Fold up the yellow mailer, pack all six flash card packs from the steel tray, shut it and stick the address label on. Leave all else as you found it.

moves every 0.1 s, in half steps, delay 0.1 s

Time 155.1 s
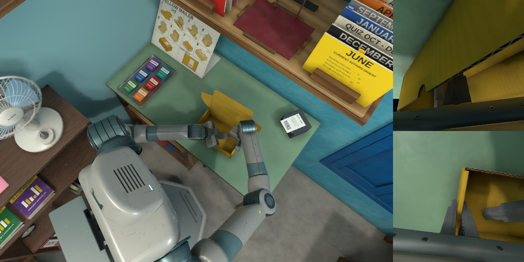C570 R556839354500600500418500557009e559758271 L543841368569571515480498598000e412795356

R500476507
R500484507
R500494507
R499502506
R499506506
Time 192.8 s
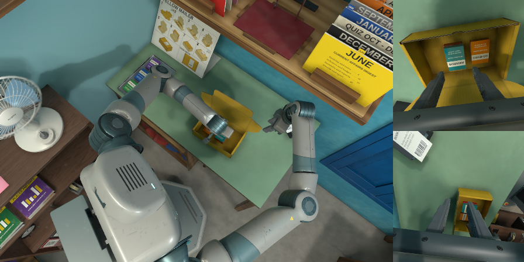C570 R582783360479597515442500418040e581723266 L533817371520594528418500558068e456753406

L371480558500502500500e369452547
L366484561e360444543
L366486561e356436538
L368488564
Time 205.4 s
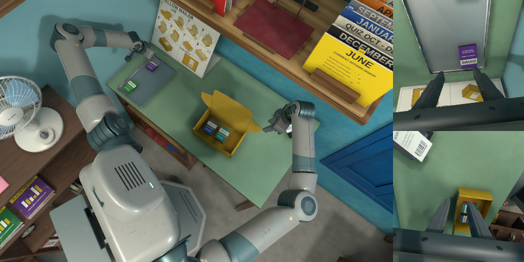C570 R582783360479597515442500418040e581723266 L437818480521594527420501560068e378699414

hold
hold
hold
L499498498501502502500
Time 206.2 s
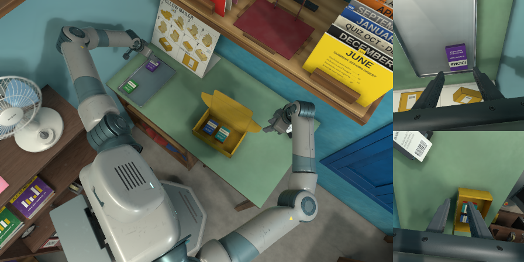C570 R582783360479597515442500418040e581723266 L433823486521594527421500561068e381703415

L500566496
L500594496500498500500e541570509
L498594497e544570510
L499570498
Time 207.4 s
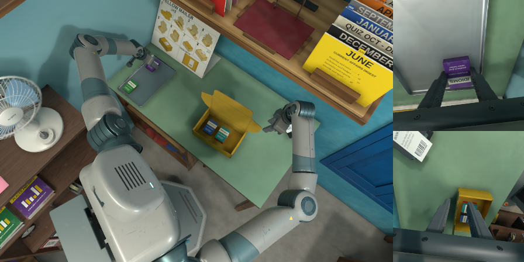C570 R582782360479597515442500418040e581723266 L433841486520594527420500560054e388715417

L501498497500500500490
L501498497500500500490
L500492496
L504458491
L510418482
L520390464
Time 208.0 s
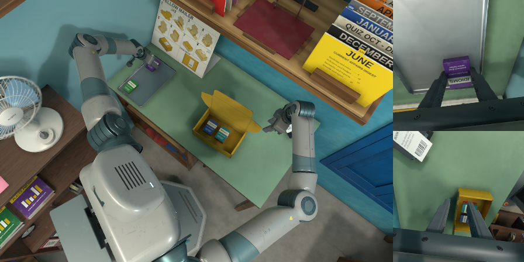C570 R582783360479597515442500418040e581723266 L434838485520594527420500560054e388715417

L529384444
L543398421
L554416405
L564440391
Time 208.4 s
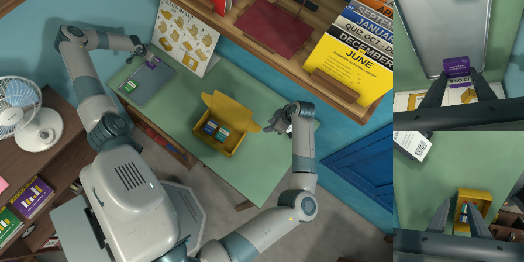C570 R582782360479597515442500418040e582723266 L438822477520594528420499560054e380702415

L567460382
L573474376
L574482373
L574486370500498500500
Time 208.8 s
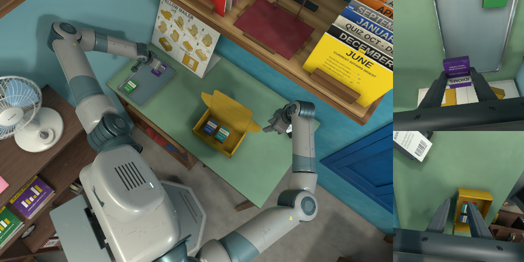C570 R582783360479597515442500418040e581723266 L449816459520594527420499560054e377696413

L574488370
L574490370
L574490370
L574490370
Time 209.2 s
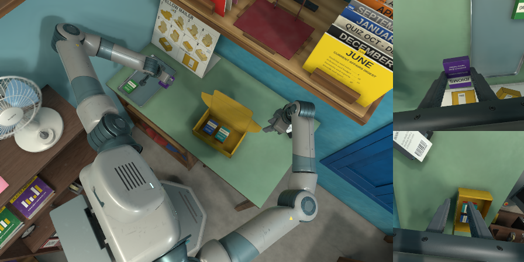C570 R582782360479597515442500418040e581723266 L460814439519594528420499559054e378699414

L574490370
L574490370
L575490372501498497500e568574518
L580490376
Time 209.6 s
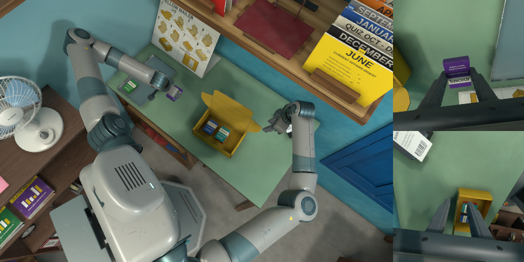C570 R582782360479597515442500418040e581723266 L472813419519594528419499559054e385707417

L585492383
L592494390500500500500
L598496396
L605496403e633598501
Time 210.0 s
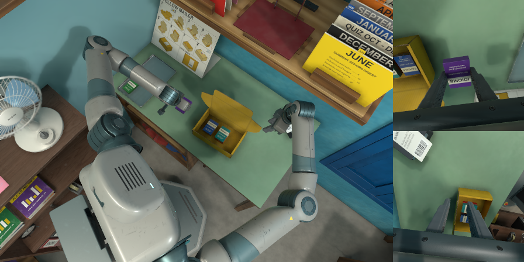C570 R582783360479597515442500418040e581723266 L485812401520594528419500559054e398721419

L612498411500498500500
L619500418
L625502424
L628502429
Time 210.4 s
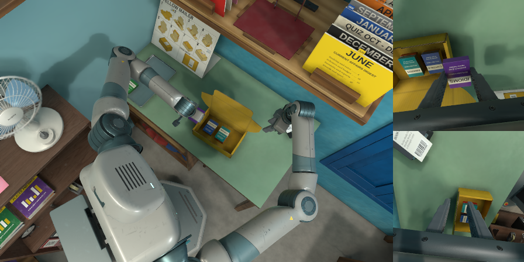C570 R582783360479597515442500418040e581723266 L502813387519594528419500558054e419736418

L630502432e652560463
L630504432e649550458
L627506435e641542454
L604514444e613536455
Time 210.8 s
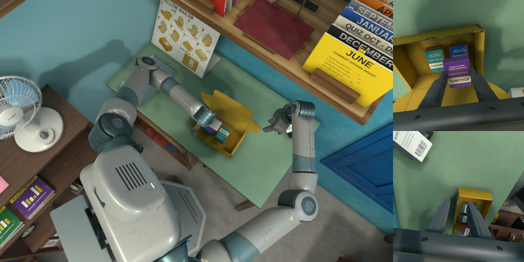C570 R582783360479597515442500418040e581723266 L523814377519594528418500558054e442747413

L579522457
L547520473
hold
hold
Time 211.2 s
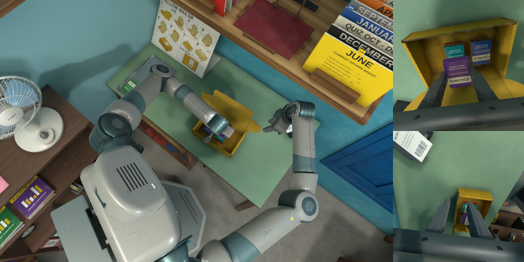C570 R582783360479597515442500418040e581723266 L535817370519594528418499558054e457752406

hold
hold
hold
L501534497
L499566498
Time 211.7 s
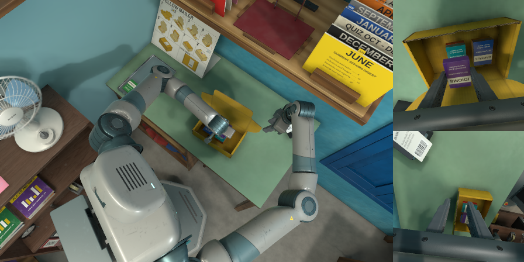C570 R582783360479597515442500418040e581723266 L536818370520594528419500558054e458752406

L499584498
L499574498e494526483
L499550498
L499528498500500500514
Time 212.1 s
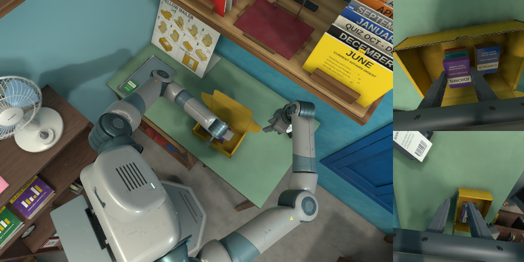C570 R582782360479597515442500418040e581723266 L536830370519594528418500558054e456757403

hold
L498504497
hold
L498494497
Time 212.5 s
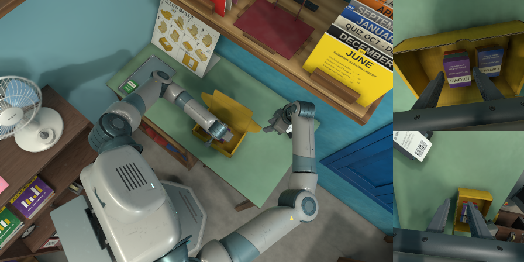C570 R582782360479597515442500418040e581723266 L536832370519594528418500558068e456758402

L499468498
L499436498
L501410497
L494404502e509462522
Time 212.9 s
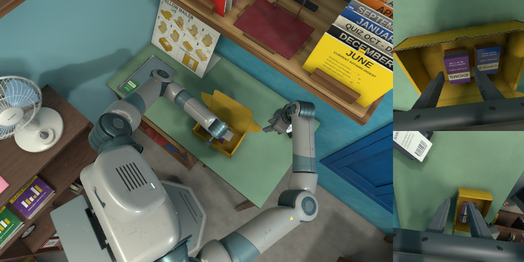C570 R582783360479597515442500418040e581723266 L535827370519594528418500558068e456757403

L460424518e474460533
L419452537e429458545
L387472553500502500500
L371482558
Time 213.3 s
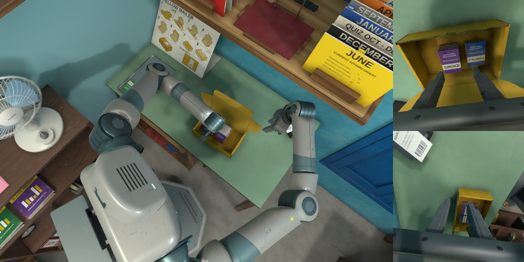C570 R582783360479597515442500418040e581723266 L529816373519594528418500558068e453751408

L366484561500504500500
L366486561
L367486563501504502500
L367488563e355414525
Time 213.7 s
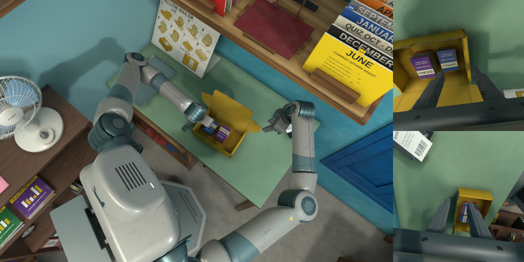C570 R582782360479597515442500418040e581723266 L508814384520594527420500559068e431743416

L367490563
L366490565500504500500
L367492567
L368494569500504500500
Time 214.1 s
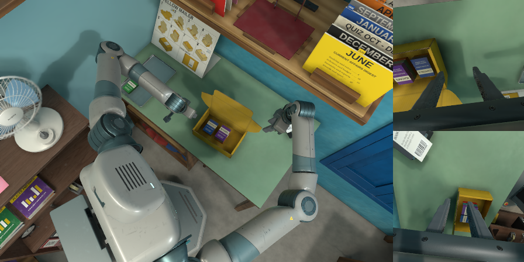C570 R582783360479597515442500418040e581723266 L488813394521594527421500561068e407729419

L369496570
L373496573500504500500
L374498574
L373498575
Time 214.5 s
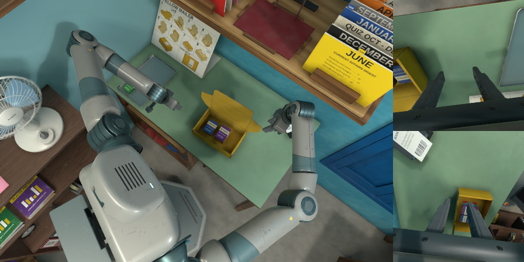C570 R582782360479597515442500418040e581723266 L468812406521594527422500562068e387711417

L373500575500504500500
L371498577
L373498575501504502500
L371500577e457418466
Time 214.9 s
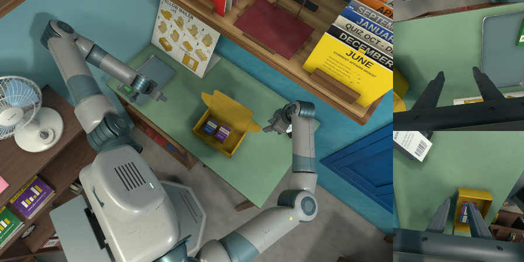C570 R582782360479597515442500418040e581723266 L448813419522594526423500564068e374692412

L373500575500504500500e465430467
L373500575
L373504575500504500500
L374510574
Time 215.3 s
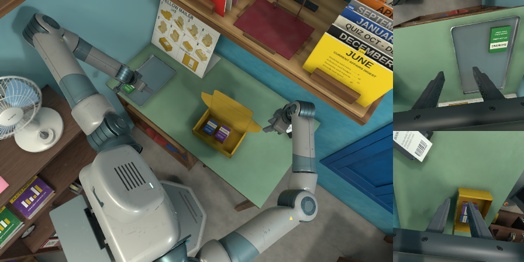C570 R582782360479597515442500418040e581723266 L429813431522594525424500565068e368680406

L377522571
L383532569503502501500
L400544558
L422546545
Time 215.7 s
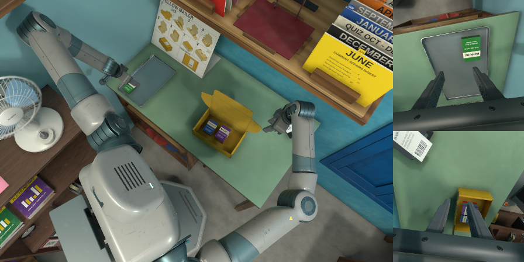C570 R582783360479597515442500418040e581723266 L410817443523594525425500566068e366676404

L450536526501502502500
hold
hold
hold
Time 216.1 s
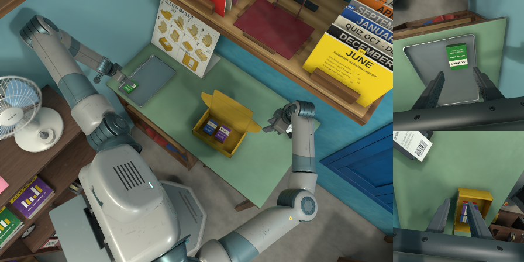C570 R582782360479597515442500418040e581723266 L402823448523594525426500567068e366681405

hold
hold
L498528497
L497556495
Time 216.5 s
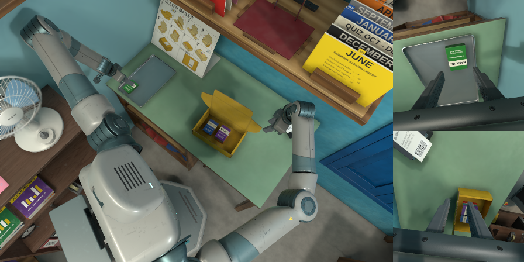C570 R582782360479597515442500418040e581723266 L402823448522594526426499567068e366681405

L498574494
L500570496
L500560496
L500550496500502500500
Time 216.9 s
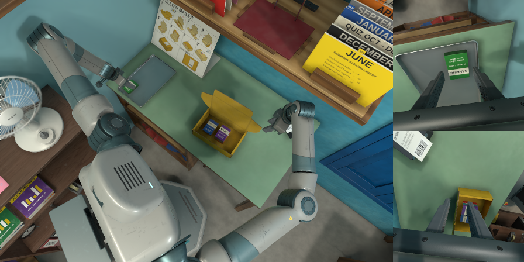C570 R582782360479597515442500418040e581723266 L402834448523594525426500567068e366690406

L501538497
L499524498e515526512
L499512498e514514510
Le510508508
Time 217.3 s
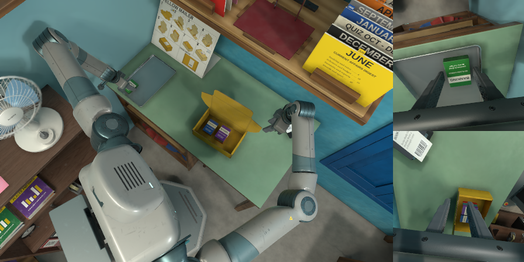C570 R582782360479597515442500418040e581723266 L402840448523594525426500568068e366697407

hold
L499498498500500500460
L499498498502500499460
L500500500502500499460
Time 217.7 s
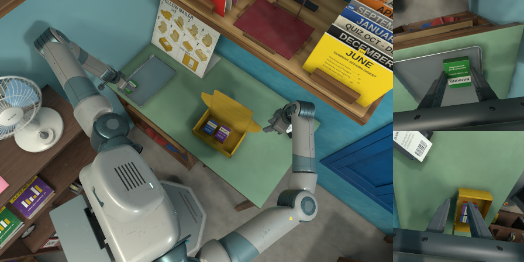C570 R582782360479597515442500418040e581723266 L402840448523594525426500568055e367697407

L499500498502500499490
L501500497500500500490
L501500497500500500490
L501498497
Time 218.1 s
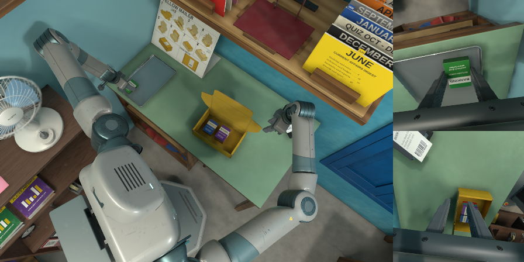C570 R582782360479597515442500418040e581723266 L402841448523594525426500568054e367698407

L502486496
L504472495
L506458494
L507452493
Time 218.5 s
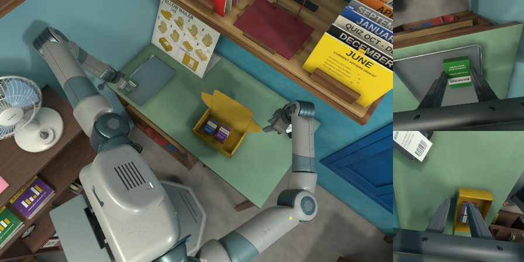C570 R582783361479597515442500418040e581723266 L402839448523594525426500568054e367696407

L509448492500500500500
L514444489
L529430479
L546418468500498500500
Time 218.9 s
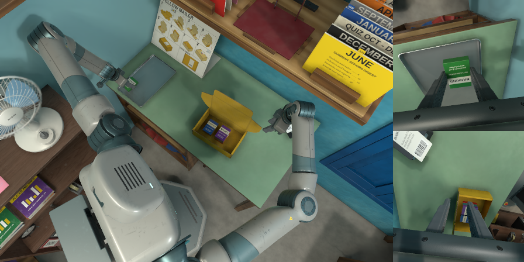C570 R582782360479597515442500418040e581723266 L404831447523594525426500567054e366689406

L568418455
L589428442500498500500
L604446432500498500500e506484501
L612462427
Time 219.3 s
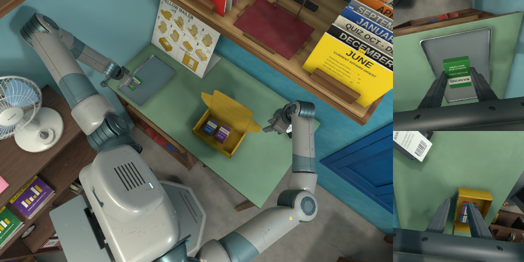C570 R582782360479597515442500418040e581723266 L415819440522594526425499566054e367679406

L617474424499496498500
L621482422
L621488419
L623488421500498500500
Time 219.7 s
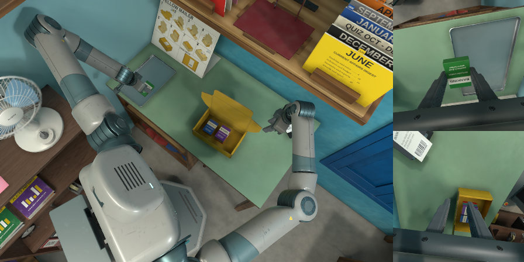C570 R582782360479597515442500418040e581723266 L433815428522594526424500565054e368681407

L623488421500496500500
L623490421
L623490421502496499500
L624490419
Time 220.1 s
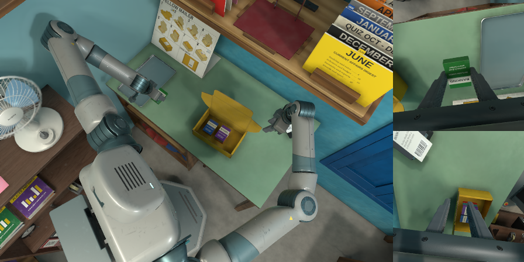C570 R582783360479597515442500418040e581723266 L452814416521594526423499564054e374693412

L625490421502496499500
L625490421
L626492426500496500500e610614528
L627494427
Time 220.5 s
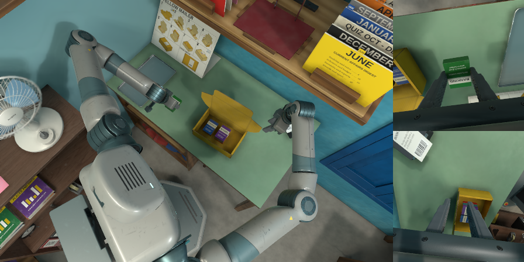C570 R582782360479597515442500418040e581723266 L471813404521594527422499562054e386710417

L629496431500496500500
L630498432
L631500434502496499500
L631502439501496497500
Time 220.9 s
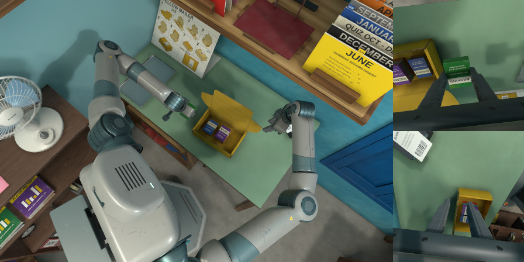C570 R582783360479597515442500418040e581723266 L492813393520594527420499560054e406728419

L631504441501496497500e646578481
L627508446501496497500e643564476
L604518456500496500500
L579524467
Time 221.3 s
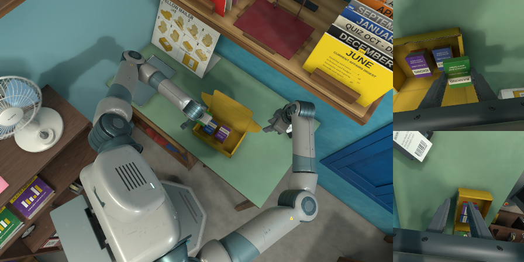C570 R582783360479597515442500418040e581723266 L512814384520594528419500559054e428741417

L546520478
hold
hold
hold
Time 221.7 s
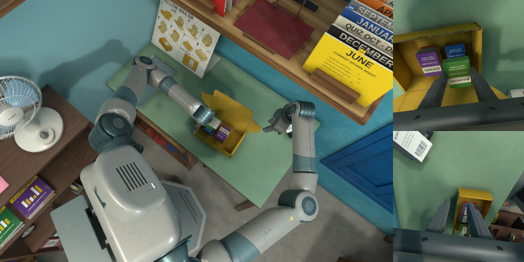C570 R582783360479597515442500418040e581723266 L519817381519594528418500558054e439746413

hold
hold
R485508517495500503500 L501534497
R472516534492500505500 L499566498
R470514535492498505500 L498584497
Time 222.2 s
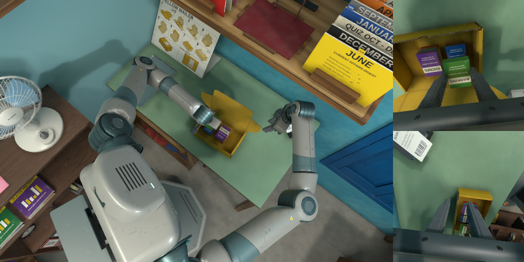C570 R582783361478597515442499418040e581723267 L520818381520594528418500558054e439747413

R479508523 L497576499
R491502508498500501500 L499550498
L500528496502500499515
L501510494502500499514
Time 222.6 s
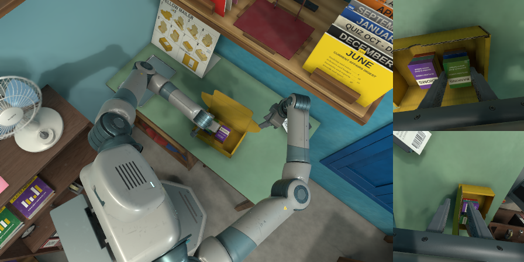C570 R578785366476596511443495418040e576723275 L519831382519594528418500558054e438752410

R500498496
hold
L497494499
L497468499e506482510
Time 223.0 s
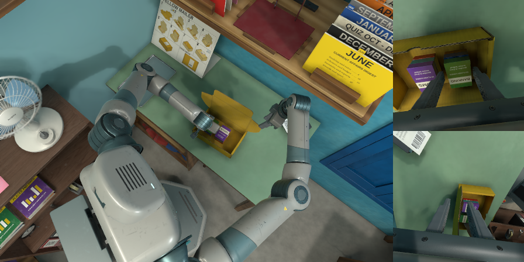C570 R578785366476596511443495418040e576723275 L520832381520594528418500558068e438753409

L498436497
L501412497
L499402498498502501472
L488410503497516499500
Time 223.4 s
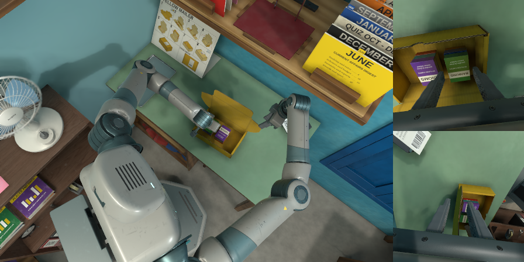C570 R578785366476596511443495418040e576723275 L520825381520594528418500558068e438750411

L476422510494530499500
L465432512493542500500
L463436516492548498500
L462438515490552499500
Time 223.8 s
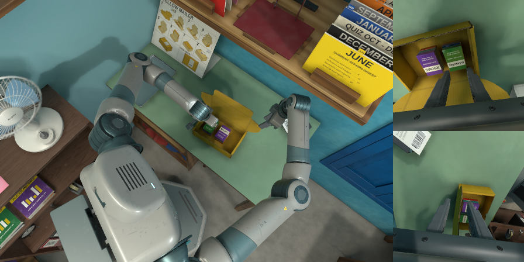C570 R578785366476596511443495418040e576723275 L517812383523594523426502567040e433741416

L460438516490552499500
L462438515490552499500
L460438516492552498500
L460438516491552496500
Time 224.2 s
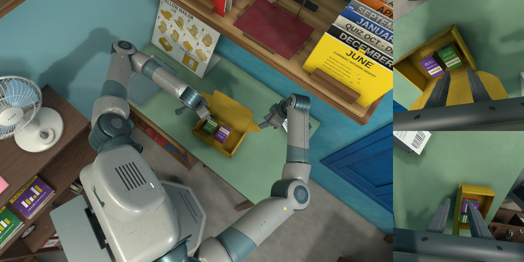C570 R578785366476596511443495418040e576723275 L511803386529595511448506585040e419729421

L458440517491552496500
L463444521491552496500
L468450525492552495500
L478460533495550492500
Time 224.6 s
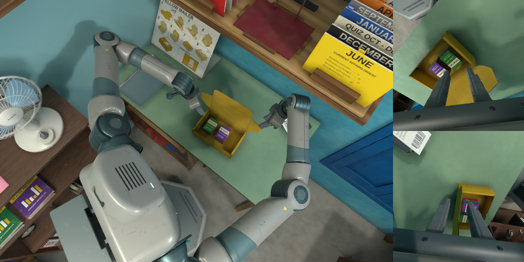C570 R578785366476596511443495418040e576723275 L505794389531595498474511596040e406717422

L485468540497550488500
L493478549499550484500
L500484557501550483500
L503490562503550482500
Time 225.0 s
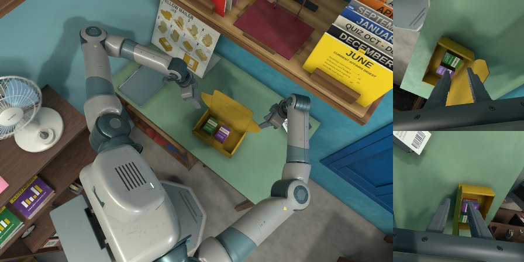C570 R578785366476596511443495418040e576723275 L502789395534593487501514599040e397709421

L507492564502550480500
L507494564503548479500
L507494564503548479500
L507496564503548479500
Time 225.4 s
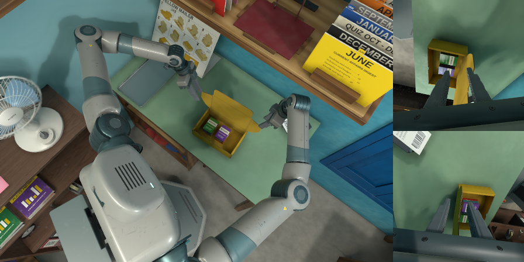C570 R578785366476596511443495418040e576723275 L503788405538589477529512595040e394707420

L507498560503546482500
L509504544502536485500
L510510524503524489500e523510507
L508510509503514493500
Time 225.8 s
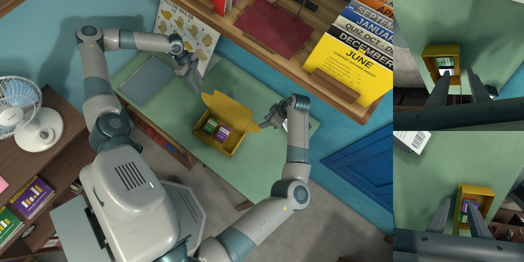C570 R578785366476596511443495418040e576723274 L504788415540586468552507585040e396708421

hold
hold
hold
L499498498500500500500
